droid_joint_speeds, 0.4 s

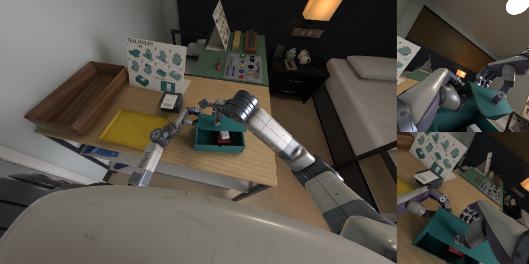R joints 44 19 -55 117 23 -93 58, 497 13 1076, -1 16 -99, 98 18 2, 41, tips 15 19 124, 21 75 125, 4 75 125, -12 75 121, -27 76 109. L joints -4 8 -4 99 111 -38 -40, 516 72 1051, 27 -95 -15, -83 -15 -53, 1, tips 17 -38 123, 21 -53 125, 5 -54 125, -13 -54 122, -27 -54 109. Torso joints 845. Base. Head 11 57. Camera 117 14 1543, 53 11 -84, 20 -98 0

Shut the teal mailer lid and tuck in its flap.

[-0.10, 0.08, -0.09, 0.12, -0.32, 0.19, 0.05, 0.77, 0.003, 0.018, -0.003, 0.002, -0.008, 0.000, -0.001, -0.005, 0.001, 0.000, 0.000, 0.000, 0.000, -0.003, 0.000, 0.00, 0.00, 0.00, 0.00, 0.00, 0.00, 0.00, 1.00, 0.000, 0.000, 0.000, 0.000, 0.000, 0.000, 0.000, 0.000, 0.000, 0.000, 0.000, 0.000, 0.000, 0.000, 0.000, 0.000, 0.000, 0.000, 0.000, 0.00, 0.00]
